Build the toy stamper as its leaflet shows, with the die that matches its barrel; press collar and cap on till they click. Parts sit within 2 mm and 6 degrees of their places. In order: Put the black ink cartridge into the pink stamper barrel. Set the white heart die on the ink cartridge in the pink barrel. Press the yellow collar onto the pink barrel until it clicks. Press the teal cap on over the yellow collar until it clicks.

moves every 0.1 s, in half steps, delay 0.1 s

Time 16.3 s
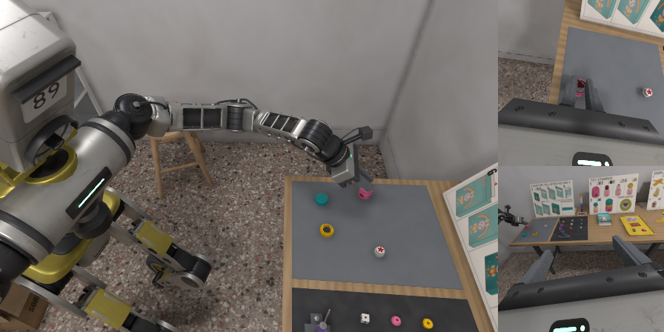C548 R416603253596529498502486401110e344654238 L564663373569571487481500402016e479648429

hold
hold
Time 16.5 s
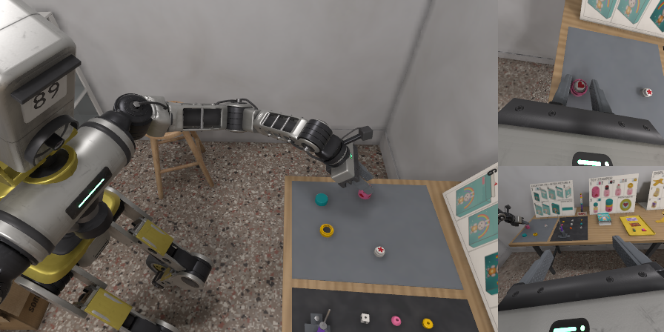C548 R416603253596529498502486401110e344654238 L564663373569571487481500402034e479648429

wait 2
L493478493500500500504
L479462481500502500508
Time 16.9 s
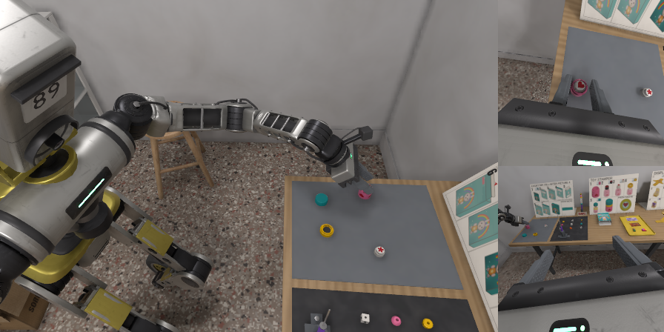C548 R416603253596529498502486401110e344654238 L564663373569571487481500402034e479648429

L453474456500510500500
L428500434502518501503
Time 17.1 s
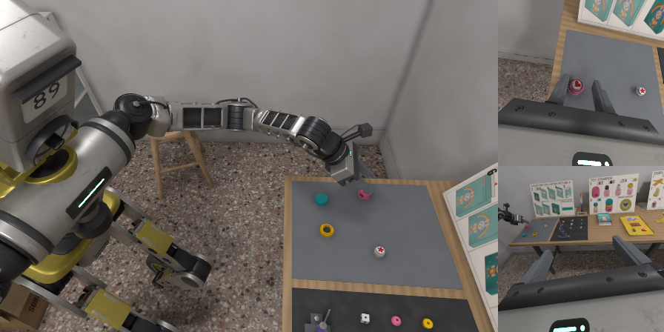C548 R416603253596529498502486401110e344654238 L562659371569571486481500402042e480647429

L418516425502522501500
L418518425501520503500
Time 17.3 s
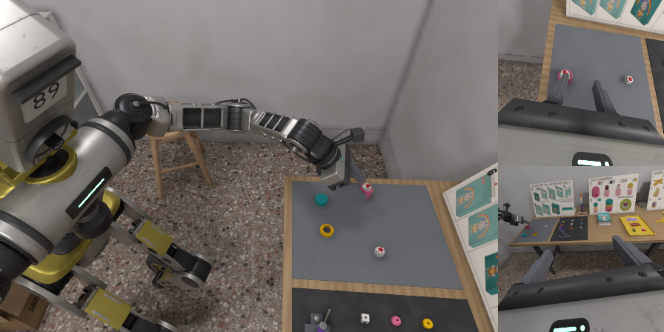C548 R416603253596529498502486401110e344654238 L554659364568571482475500403045e479648429

L425516432499518502500
L437514443500516500503e496522481
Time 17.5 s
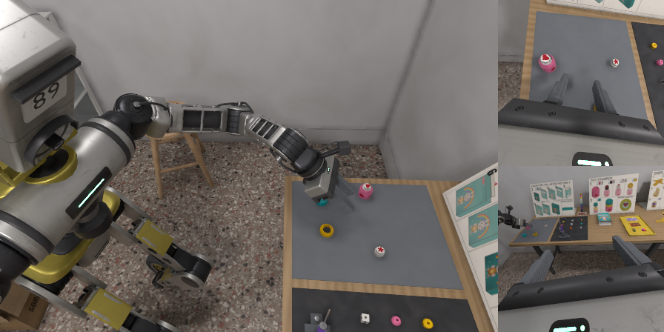C548 R416603253596529498502486401110e344654238 L545661356566571477467500406045e479650427

L454512457502512501500
L469508471501508503500
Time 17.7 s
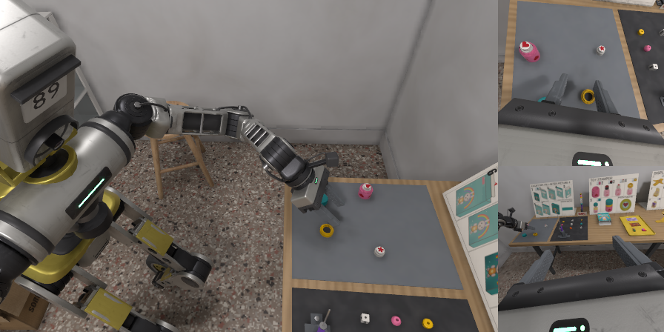C548 R416603253596529498502486401110e344654238 L538662349565571473461500408048e479652425

L483504486
hold
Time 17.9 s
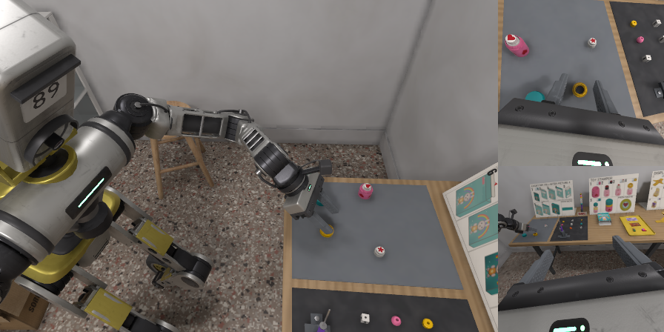C548 R416603253596529498502486401110e344654238 L535663346563572471459500409048e479654424

hold
hold
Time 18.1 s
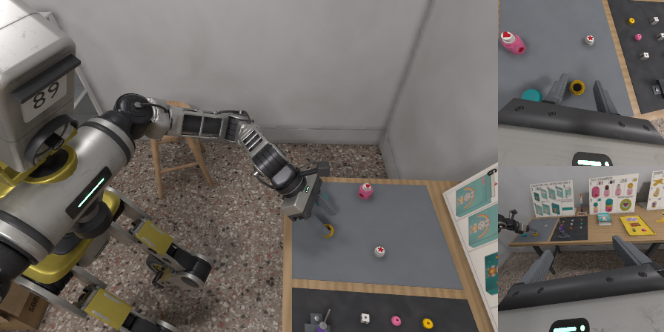C548 R416603253596529498502486401110e344654238 L534663345563572471458500409048e479654424

L503512499500500500482
L504522501
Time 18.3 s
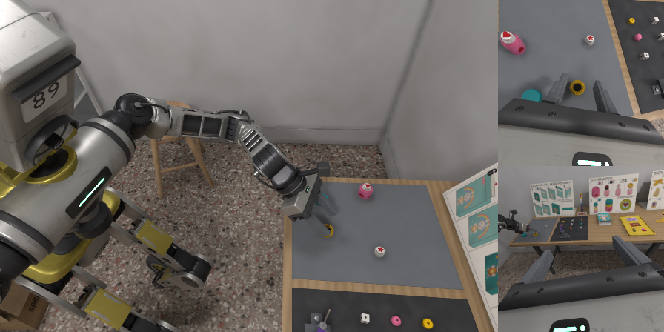C548 R416603253596529498502486401110e344654238 L534663345563572471458500409046e479654424

L503524502
L502518501
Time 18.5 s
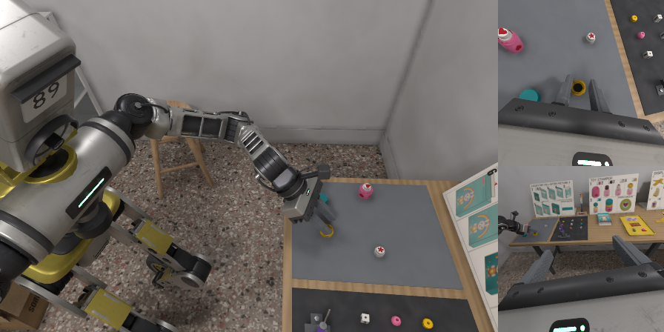C548 R416603253596529498502486401110e344654238 L534666345563572471458500409030e478655424

L500514500
L500512500
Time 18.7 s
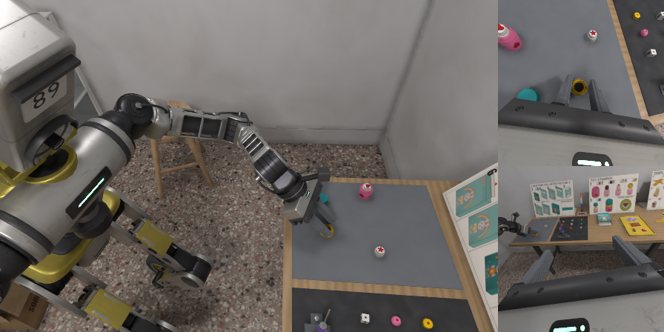C548 R416603253596529498502486401110e344654238 L534668345563572471458500409030e477655424

L502508501
hold
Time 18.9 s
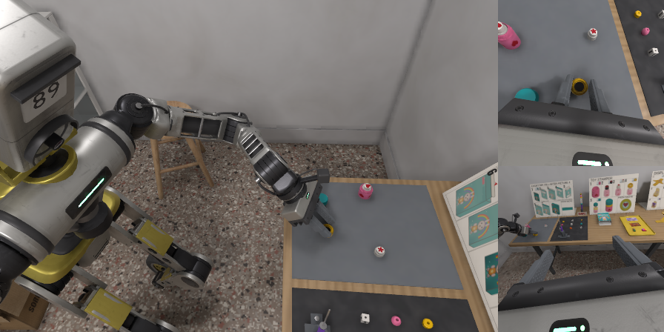C548 R416603253596529498502486401110e344654238 L534669345563572471458500409030e477656425

hold
hold
L500500500500500500483
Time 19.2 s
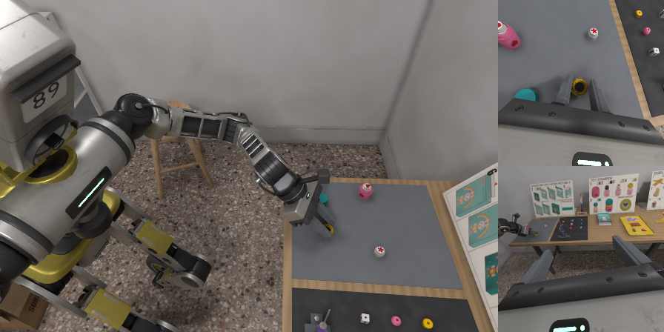C548 R416603253596529498502486401110e344654238 L535669346563572471458500409030e477656425

hold
hold
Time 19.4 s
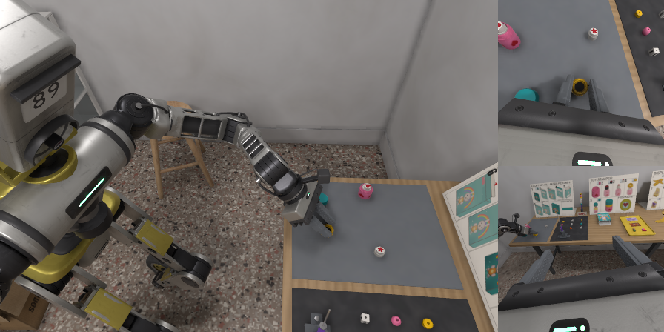C548 R416603253596529498502486401110e344654238 L535669346563572471458500409026e477656425

hold
L502490501
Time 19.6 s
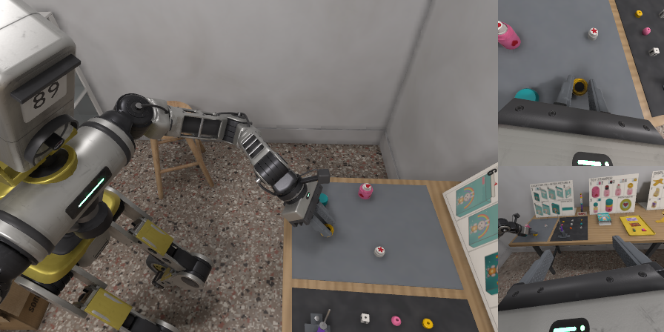C548 R416603253596529498502486401110e344654238 L535669346563572471458500409026e477656425

L505472503
L514452512500498500500
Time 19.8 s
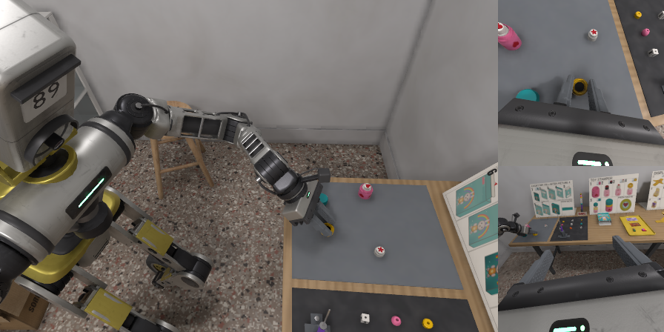C548 R416603253596529498502486401110e344654238 L535668346563572471458500409026e477656425

L529442522500496500500
L546450536500488500500
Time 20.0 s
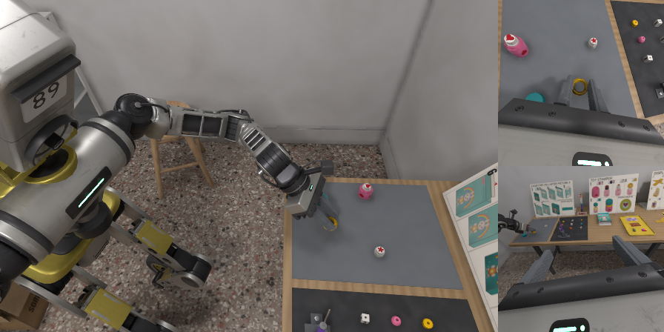C548 R416603253596529498502486401110e344654238 L537662347563572471459500409026e478654424

L561472546500478500500
L564490548500474500500
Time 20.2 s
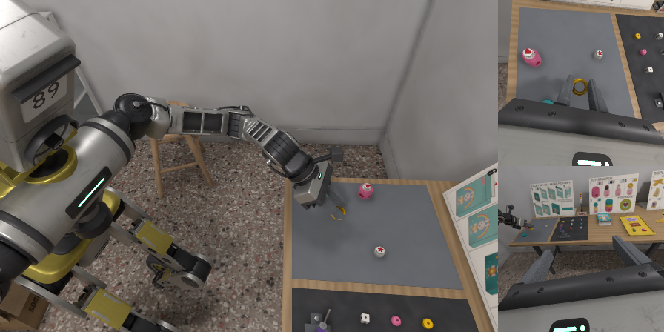C548 R416603253596529498502486401110e344654238 L543657352565572475464500407026e480650424

L557498544501476498500
L544500535499482497500
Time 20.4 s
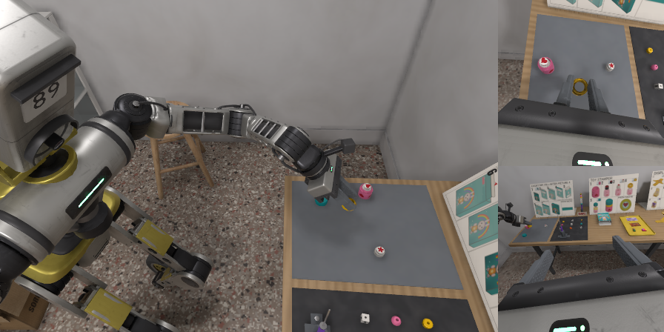C548 R416603253596529498502486401110e344654238 L550657357567572482474500404026e481649424

L531500526498488499500
L519500515500492500500
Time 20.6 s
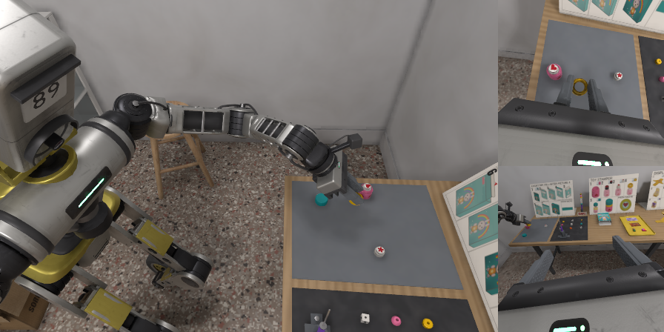C548 R416603253596529498502486401110e344654238 L554657360568572486479500402026e481648423

L508500506
hold
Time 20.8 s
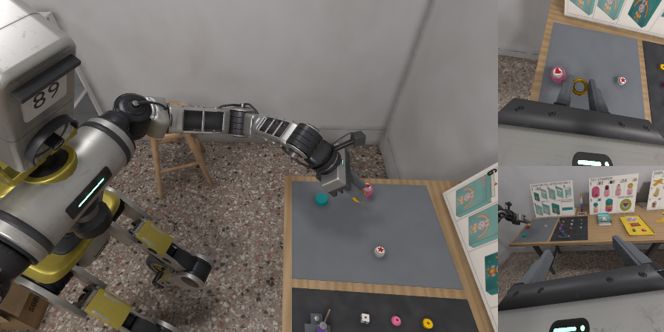C548 R416603253596529498502486401110e344654238 L555657362568572487482500402026e482648423

hold
L515502520
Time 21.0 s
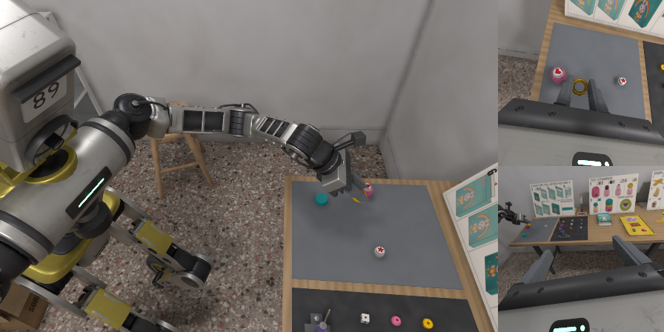C548 R416603253596529498502486401110e344654238 L556657362568572487482500402026e482648423

L531502540
L536502546
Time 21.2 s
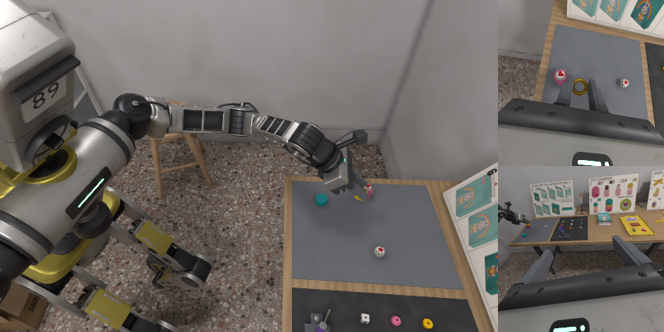C548 R416603253596529498502487401110e344654238 L558657365569572488482500402026e481648424

L533504540
L523504527
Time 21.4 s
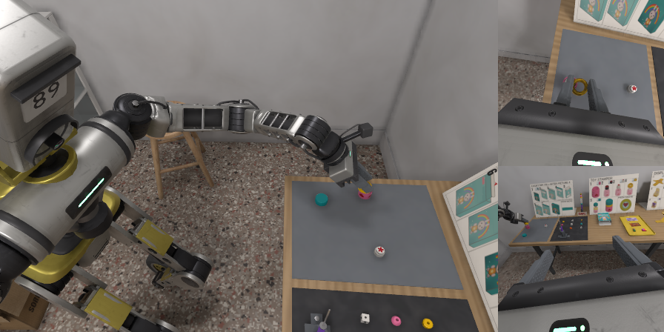C548 R416603253596529498502486401110e344654238 L562657370568572487482500402026e481647426

L513506516
L505508506
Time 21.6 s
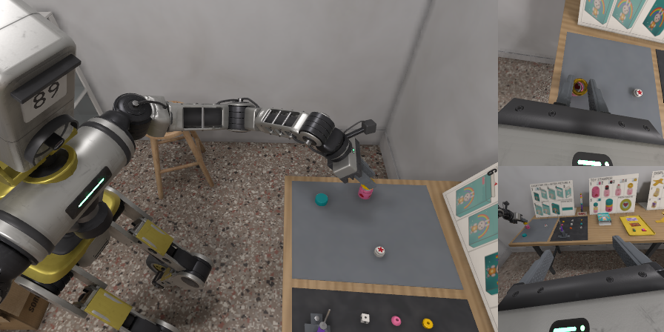C548 R416603253596529498502486401110e344654238 L564658372568572487482500402026e481646427

L501510503
L500512500
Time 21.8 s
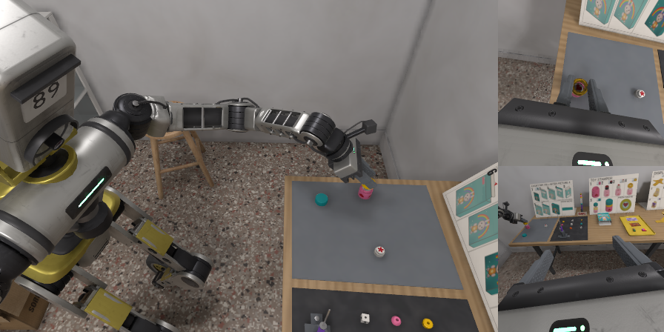C548 R416603253596529498502486401110e344654238 L564659372568572487482500402026e480646428

L500514500
L500514500
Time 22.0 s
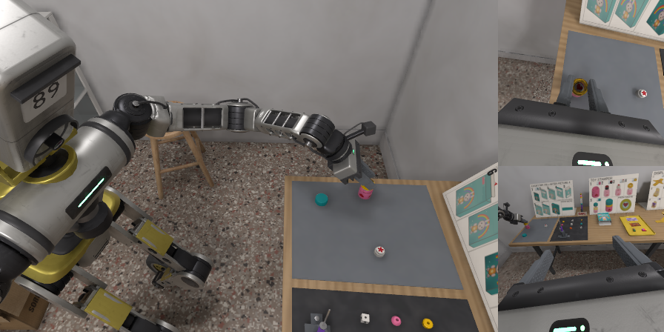C548 R416603253596529498502486401110e344654238 L564660373568572487482500402026e480647428

L500514500
L500514500
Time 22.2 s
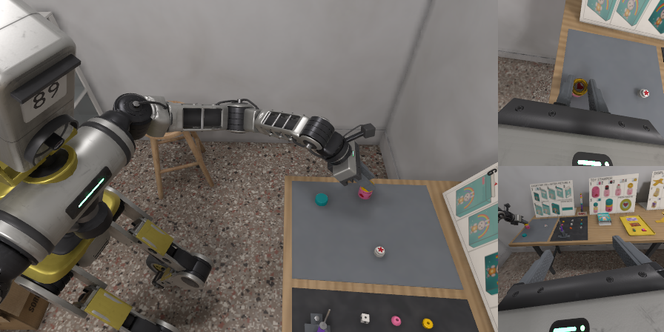C548 R416603253596529498502486401110e344654238 L564662373569572487482500402026e480648428

L500514500
L500514500
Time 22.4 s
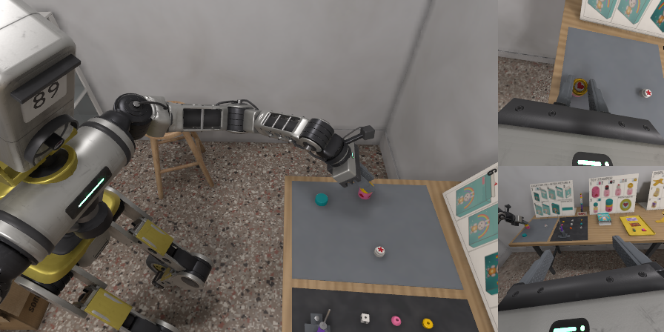C548 R416603253596529498502486401110e344654238 L564663373569572487482500402026e479648428

L500520500
L500526500
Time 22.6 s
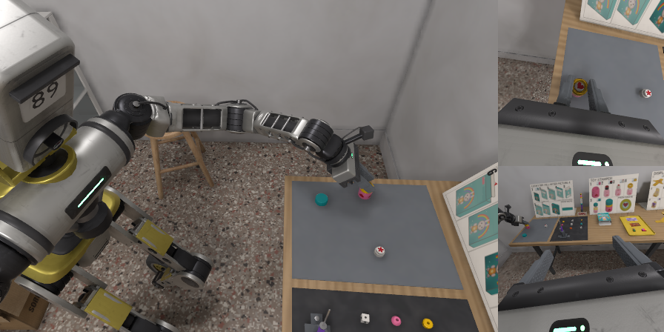C548 R416603253596529498502486401110e344654238 L564663373569571487482500402026e479648428

L500532500
hold
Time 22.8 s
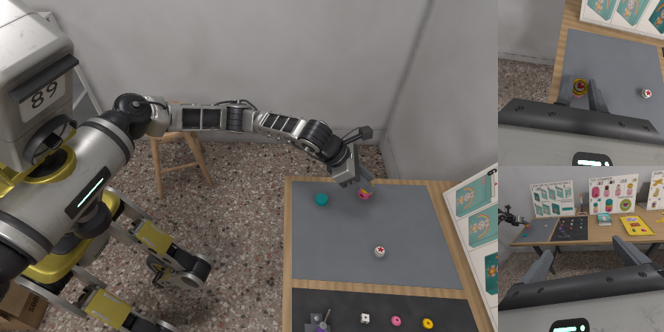C548 R416603253596529498502486401110e344654238 L564663373570570487482500402026e479649429

hold
hold
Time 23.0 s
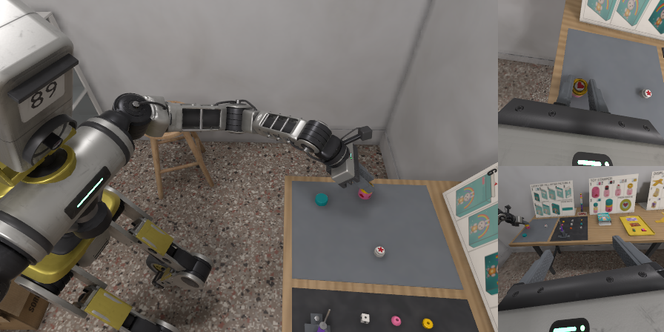C548 R416603253596529498502486401110e344654238 L564663373570570487482500402026e479649429

L500520500
L500508500
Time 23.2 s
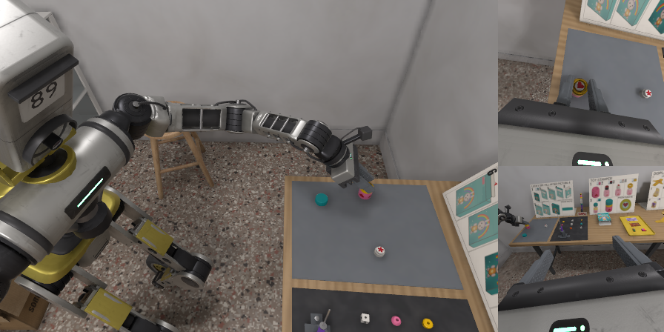C548 R416603253596529498502486401110e344654238 L564663373570570487482500402026e479649429

L500498500
L500490500
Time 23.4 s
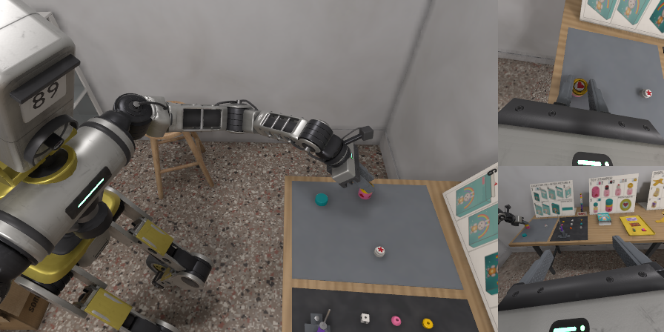C548 R416603253596529498502486401110e344654238 L564663373569571487482500402026e479649429

L500488500
hold
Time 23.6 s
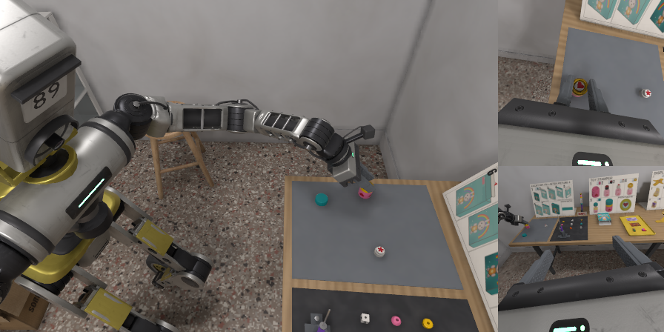C548 R416603253596529498502486401110e344654238 L564662373568572487482500402026e480648428

hold
hold
L500506500
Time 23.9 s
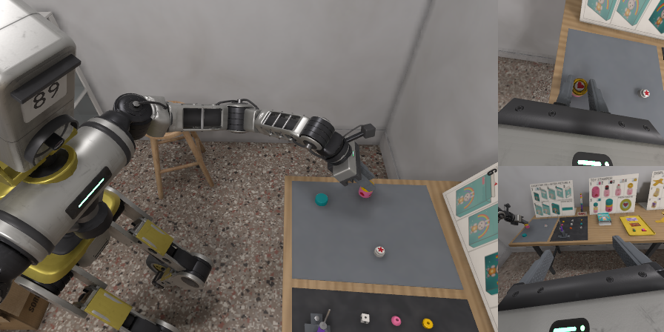C548 R416603253596529498502486401110e344654238 L564662373568572487482500402026e480648428

L500512500500500500516
L500510500
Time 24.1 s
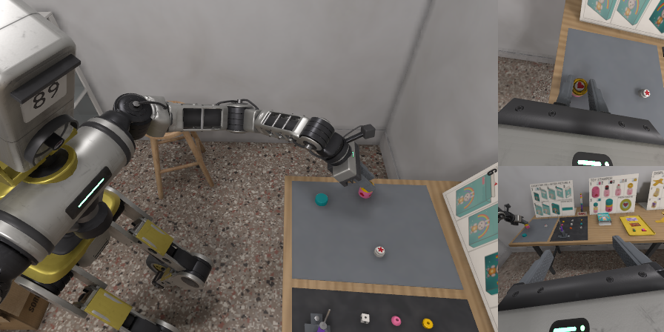C548 R416603253596529498502486401110e344654238 L564662373568572487482500402026e480648428

hold
hold
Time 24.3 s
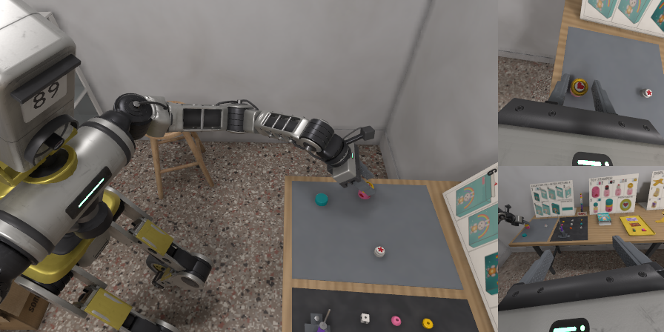C548 R416603253596529498502486401110e344654238 L564663373568572487482500402042e479648428

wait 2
L496482499500500500504
L485468497500500500506
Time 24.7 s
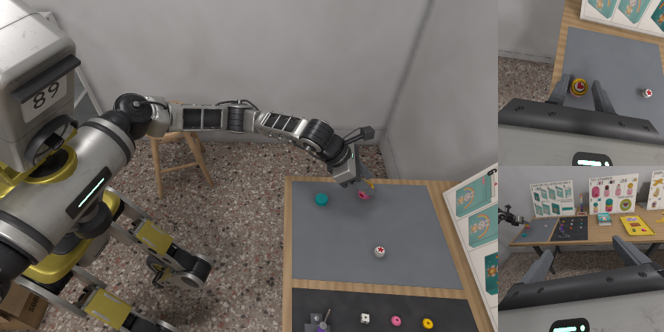C548 R416603253596529498502486401110e344654238 L564663373568572487482500402042e479648428

L456476494500504500500
L427496489500506500500
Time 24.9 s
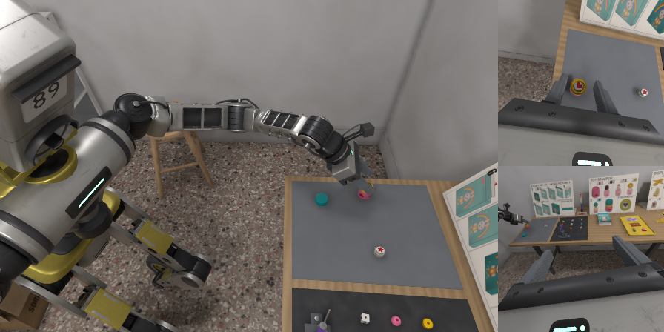C548 R416603253596529498502486401110e344654238 L563660372568572487482500402048e480647428

L413512489500506500500
L414518488501506503503
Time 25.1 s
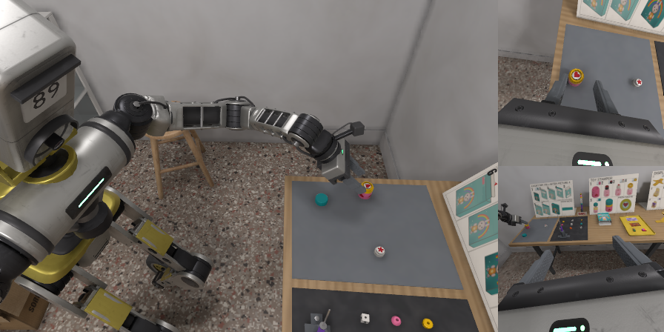C548 R416603253596529498502486401110e344654238 L555659371568572486480500402048e478648432

L425518490501506503500
L438514492
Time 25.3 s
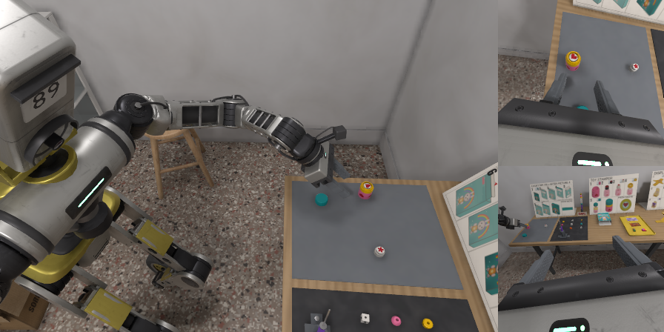C548 R416603253596529498502486401110e344654238 L546661370568572484477500403051e475649436

L456512494500504500500
L470508494
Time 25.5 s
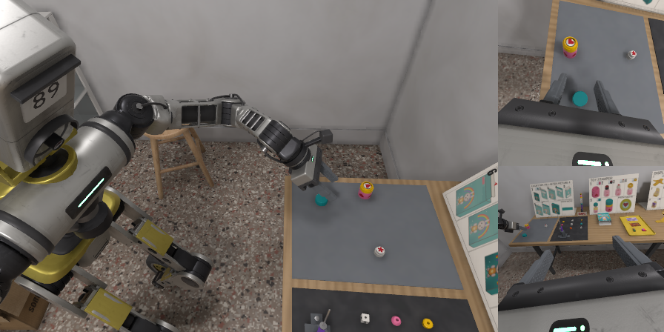C548 R416603253596529498502486401110e344654238 L539662369568572483476500403051e473650439

L485504497
hold
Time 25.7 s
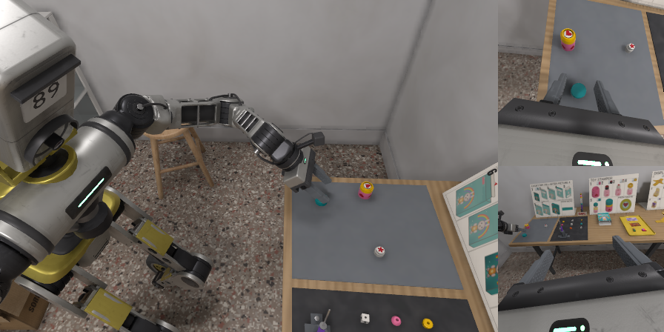C548 R416603253596529498502486401110e344654238 L535663369568572482475500403051e472650440

hold
L500512500499500502497
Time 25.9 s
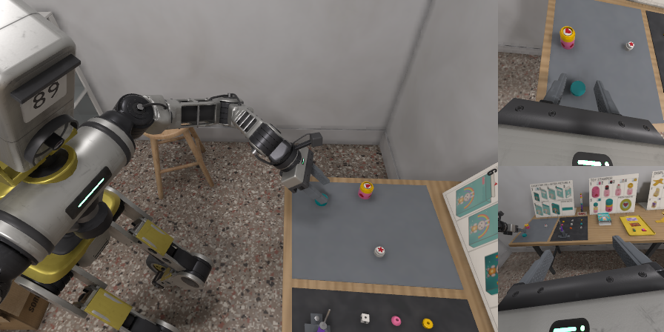C548 R416603253596529498502486401110e344654238 L535663369567572482475500403051e472650440

L500524500499500502496
L500528500
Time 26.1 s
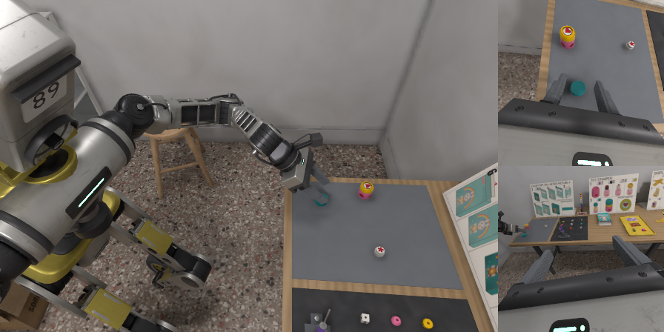C548 R416603253596529498502486401110e344654238 L535664369567572482475500403048e471651440

L500524500
L500520500
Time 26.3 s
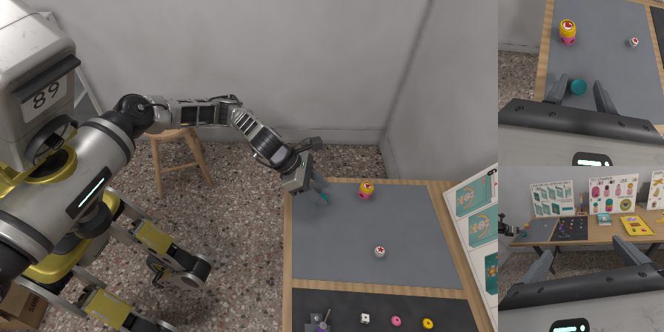C548 R416603253596529498502486401110e344654238 L535667369567572482475500403047e470651441

L500516500
hold
